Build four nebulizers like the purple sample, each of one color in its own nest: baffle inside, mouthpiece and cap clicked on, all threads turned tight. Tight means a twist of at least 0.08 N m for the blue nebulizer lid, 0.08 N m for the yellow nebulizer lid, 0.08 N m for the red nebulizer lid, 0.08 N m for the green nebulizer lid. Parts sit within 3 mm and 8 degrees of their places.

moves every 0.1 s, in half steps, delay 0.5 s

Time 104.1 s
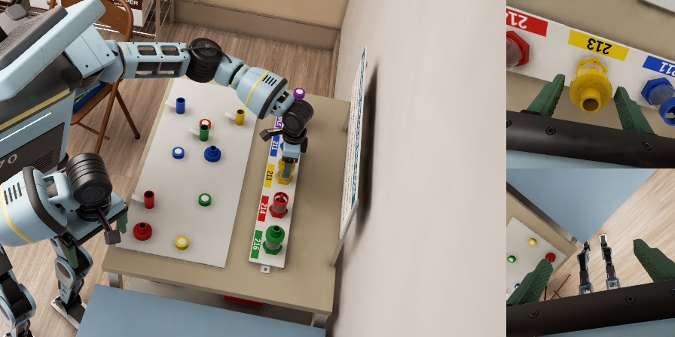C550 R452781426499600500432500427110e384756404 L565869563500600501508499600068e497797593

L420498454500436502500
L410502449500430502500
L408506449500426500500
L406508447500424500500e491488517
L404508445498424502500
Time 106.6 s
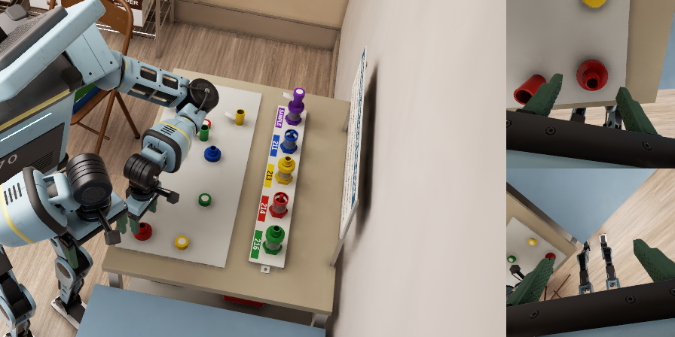C550 R452781426499600500432500427110e384756404 L463870504500600501456500410074e495818575

L498564500
L500556500
L500534500
hold
hold
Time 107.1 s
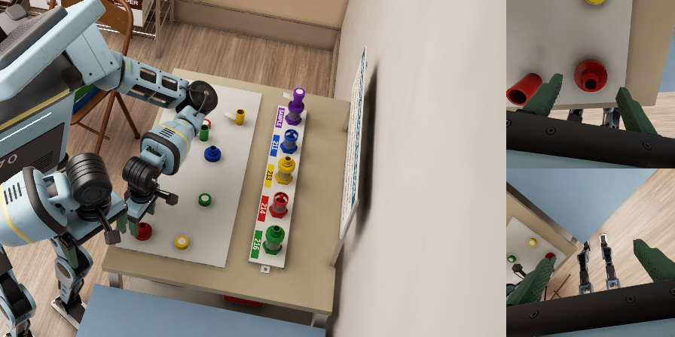C550 R452781426499600500432500427110e384756404 L463874504499600501458500409074e495820574

L500500500500500500473
hold
hold
hold
L500500500500500500493
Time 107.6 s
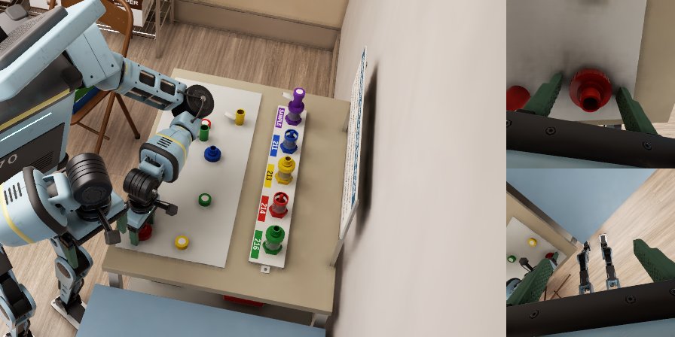C550 R452781426499600500432500427110e384756404 L463884504499600501457500410074e492824575

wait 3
L512486503498490500500
L531472510498478500500
L561466517498456500500
L588466525498436500500e510454549
L609466530496424500500
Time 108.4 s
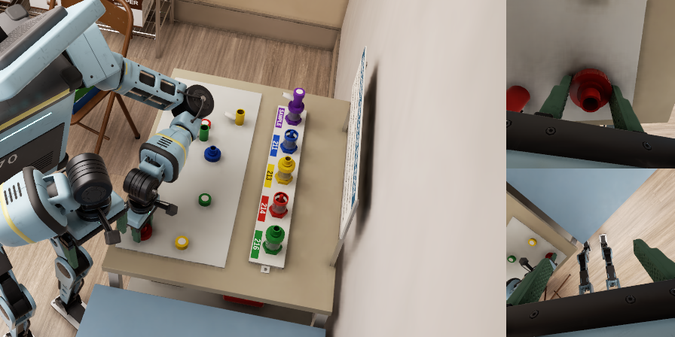C550 R452781426499600500432500427110e384756404 L463884504499600501457500410051e492824575

L619466533496418498500
L621468533496414500500
L619470533494416500500
L619472533494416500500
L619472533494416502500
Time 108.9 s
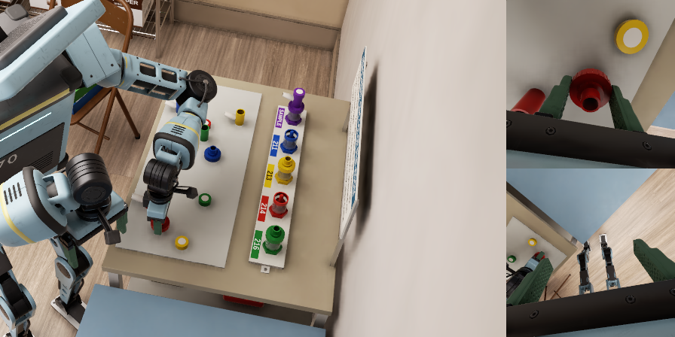C550 R452781426499600500432500427110e384756404 L478877508500600499494499400051e494817583

L621472533494414502500
L621472533494414502500e506482500
L621474533494414504500e509486491
L621474533494416504500
L617480531494418504500
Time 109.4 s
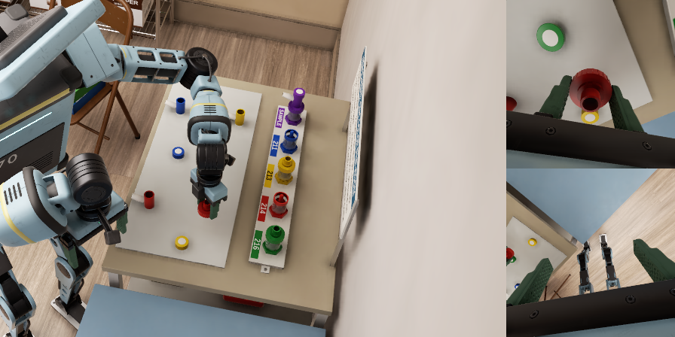C550 R452781426499600500432500427110e384756404 L511868518501600495567495426051e493807595

L613482530494422504500
L586496524496438504500
L557504516498458502500
L529506506498480500500
L510502501500494498500
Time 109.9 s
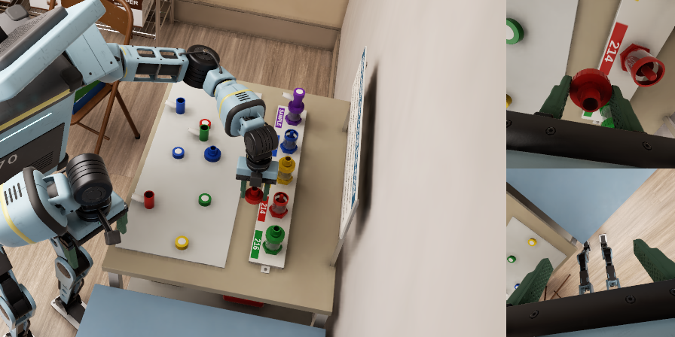C550 R452781426499600500432500427110e385756404 L543861527503600492600497497051e495803593

hold
hold
L500512498
L500520498
L500522498
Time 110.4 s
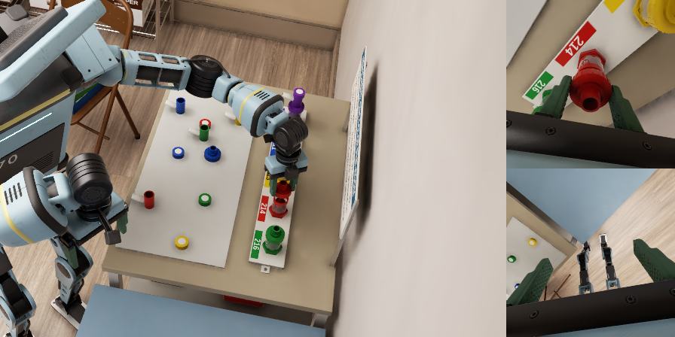C550 R453781426499600500432500427110e385756404 L560861532504599490592501538051e498805585

L500518500
L500514500
L500508500
L502504496
L502504494
